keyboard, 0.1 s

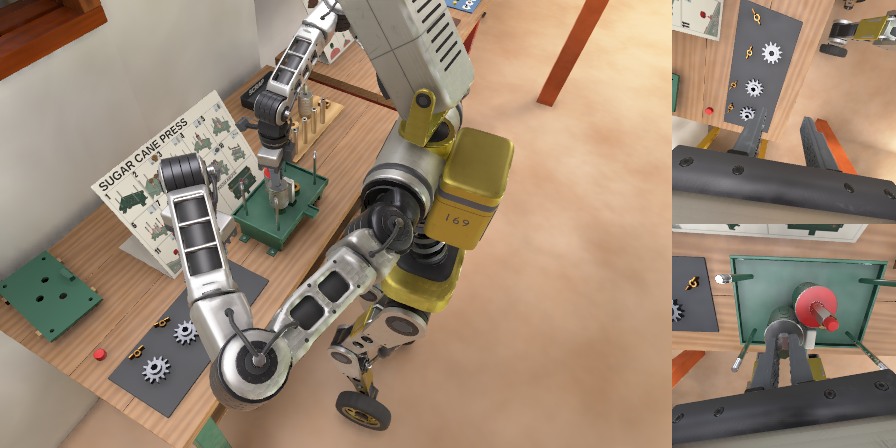R -108 779 746, -1 100 0, 22 0 97, 13. L -198 668 437, 0 100 0, 92 0 -40, 42. Base. Camera 975, 4 79 61, 100 -5 0

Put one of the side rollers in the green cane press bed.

R> f7 z13
